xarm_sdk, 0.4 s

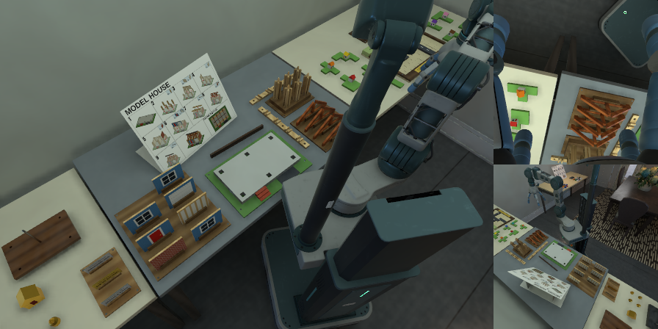R 313 -362 1122, 0 0 -100, 0 100 0, 160, tips 0 -93 158, 93 0 158, 0 93 158, -93 0 158. Base. Camera -369 401 1819, 56 -9 -82, -17 -99 0
arm.set_servo_cartesian([313.2, -361.7, 1122.2, 179.9, 0.0, 180.0])
arm.set_gripper_position(850)
arm.move_thumb(0.0, -93.3, 157.6)
arm.move_index(93.1, 0.0, 157.6)
arm.move_middle(0.0, 93.1, 157.6)
arm.move_ring(-93.1, 0.0, 157.6)
base.move(0.0, 0.0, 0.0)

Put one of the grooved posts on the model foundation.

arm.set_servo_cartesian([314.2, -361.0, 1122.2, 180.0, 0.0, 180.0])
base.move(0.0, 0.0, 13.4)
